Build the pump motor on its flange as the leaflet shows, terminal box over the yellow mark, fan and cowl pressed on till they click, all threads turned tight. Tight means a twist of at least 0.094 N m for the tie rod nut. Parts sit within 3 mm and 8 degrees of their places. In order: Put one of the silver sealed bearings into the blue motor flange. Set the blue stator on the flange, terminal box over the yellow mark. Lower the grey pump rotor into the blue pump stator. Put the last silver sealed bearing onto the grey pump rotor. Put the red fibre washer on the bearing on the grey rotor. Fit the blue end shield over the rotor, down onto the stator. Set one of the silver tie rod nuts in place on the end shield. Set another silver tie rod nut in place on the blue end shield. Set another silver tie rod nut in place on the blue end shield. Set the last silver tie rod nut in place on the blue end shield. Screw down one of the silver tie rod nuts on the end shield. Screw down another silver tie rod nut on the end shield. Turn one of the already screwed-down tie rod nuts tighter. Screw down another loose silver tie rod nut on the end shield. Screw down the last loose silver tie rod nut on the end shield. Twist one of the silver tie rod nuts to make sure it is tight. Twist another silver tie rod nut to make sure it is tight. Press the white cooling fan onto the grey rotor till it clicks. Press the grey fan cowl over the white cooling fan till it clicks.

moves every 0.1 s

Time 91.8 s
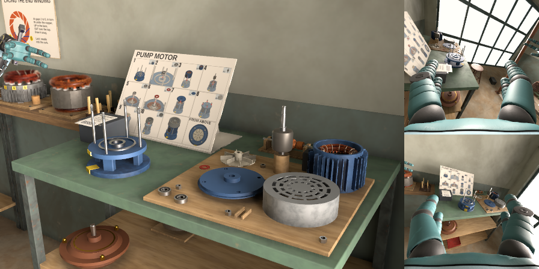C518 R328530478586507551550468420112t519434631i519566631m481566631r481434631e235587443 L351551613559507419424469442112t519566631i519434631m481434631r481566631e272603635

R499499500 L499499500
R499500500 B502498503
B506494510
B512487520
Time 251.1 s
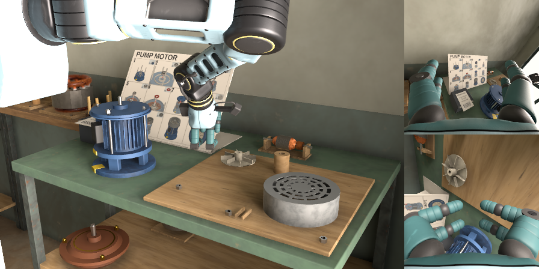C518 R503591505515587547480549415024t519480609i519520609m481520609r481480609e518509416 L369516583593507535535469412112t519566631i519434631m481434631r481566631e326568513

R514527440486508508500
R509524439483508508500
R505522438481508509500
R503518439480508509500
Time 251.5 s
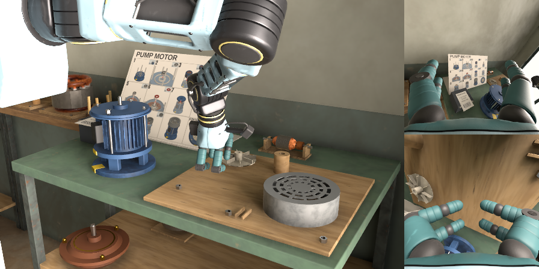C518 R506599483509595528468530410024t519480609i519520609m481520609r481480609e513511403 L369516583593507535535469412112t519566631i519434631m481434631r481566631e326568513

R502515441479509509500
R501511446479509508500
R500509451480509508500
R500509463485506505500
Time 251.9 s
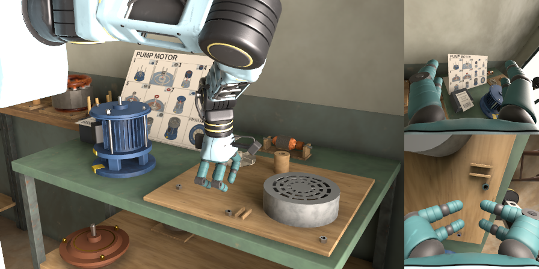C518 R507604464501600505456505410024t519480609i519520609m481520609r481480609e510511396 L370516583593507535535469412112t519566631i519434631m481434631r481566631e326568513

R500511475491504503500
R499509486
hold
hold
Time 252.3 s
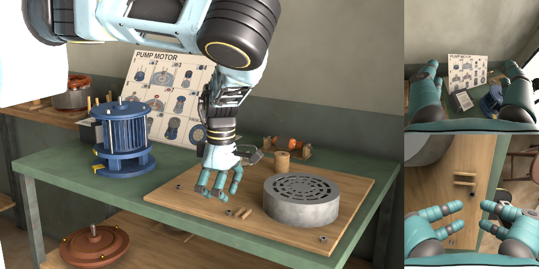C518 R507607459500600500454500411024t519480609i519520609m481520609r481480609e509511395 L370516583593507535535469412112t519566631i519434631m481434631r481566631e326568513

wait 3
R499499500
R499499501
hold
R499500500
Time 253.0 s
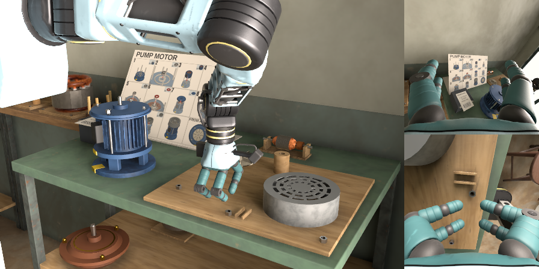C518 R506606460500600499454499411024t519480609i519520609m481520609r481480609e510511395 L370516583593507535535469412112t519566631i519434631m481434631r481566631e326568513

hold
hold
R499506499
R500513499500501500500
R500521499
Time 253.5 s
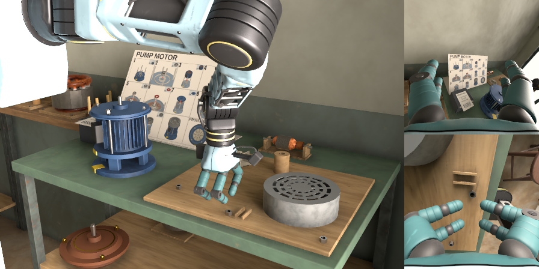C518 R507608460500600499454499411024t519480609i519520609m481520609r481480609e510511396 L369516583593507535535469412112t519566631i519434631m481434631r481566631e326568513

R500523499500501500500
R499521499
R499517499
R499510499
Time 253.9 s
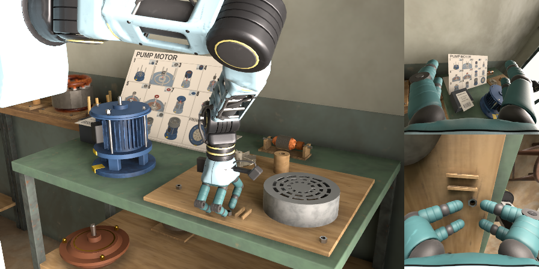C518 R507616460500600499453499412024t519480609i519520609m481520609r481480609e513512401 L370516583593507535535469412112t519566631i519434631m481434631r481566631e326568513

hold
hold
hold
hold
Rt500504501i500496501m500496501r500504501
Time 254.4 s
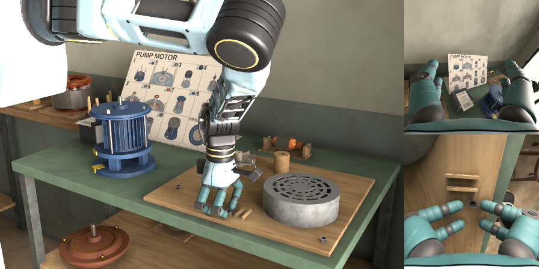C518 R507616460500600500453500412023t519480608i519520608m481520608r481480608e513512402 L369516583593507535535468412112t519566631i519434631m481434631r481566631e326568513

hold
Rt500504501i500496501m500496501r500504501
Rt500504501i500496501m500496501r500504501
Rt500504501i500496501m500496501r500504501
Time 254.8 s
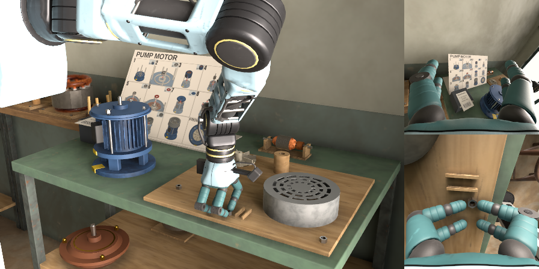C518 R507616460500600500453500412015t519485609i519516609m481516608r481484608e513512402 L369516583593507535535468412112t519566631i519434631m481434631r481566631e326568513

Rt500504501i500496501m500496501r500504501
Rt500499501i500500501m500496501r500504501
Ri500501500m500495500r500504500
Rm500495500r500505500
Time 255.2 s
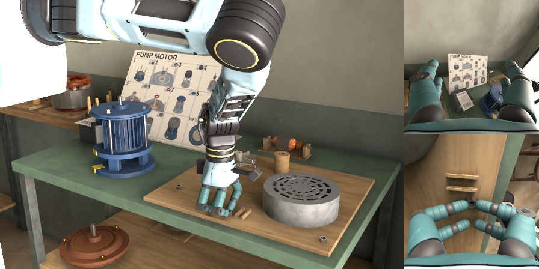C518 R506616460500600499453500412010t519487609i519513609m481510609r481490608e513512402 L369516583593507535535469412112t519566631i519434631m481434631r481566631e326568513

Rm500496501r500504501
Rt500499501m500496501r500504501
Rt500501500i500499500m500500499r500499500
Ri500498499m500500499r500500499
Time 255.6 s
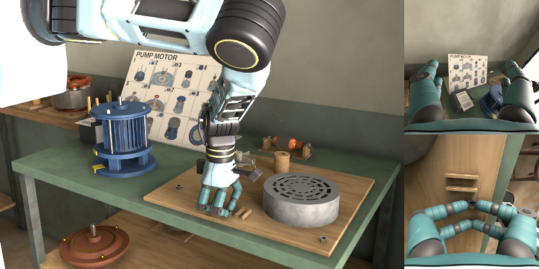C518 R506616460500600500453500412010t519487608i519514608m481507608r481493608e513512402 L369516583593507535535469412112t519566631i519434631m481434631r481566631e326568513

Ri500497499m500499499r500501499
hold
Ri500498500
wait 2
R499497499500497500500
R499491499500493500500
